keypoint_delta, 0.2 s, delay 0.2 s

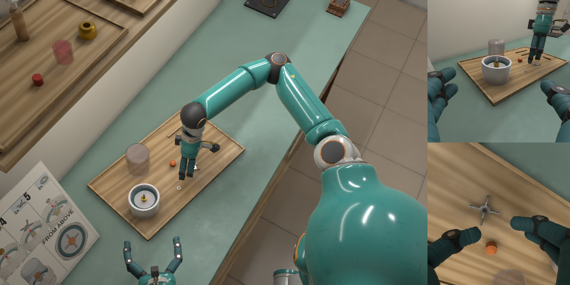R 35 1274 798, -1 100 -5, -16 -5 -99, 42, tips 0 -29 129, 12 21 131, -12 41 143. L -55 1204 507, -18 17 97, 98 -1 18, 108, tips 0 63 145, 12 -62 147, -12 -62 147. Base. Camera 1321, 7 82 57, 100 -9 0

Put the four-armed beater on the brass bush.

R511499518496499481501500513t500508501i500499500m500481488 L500500500t500499500i500499500m500499500 B500500500
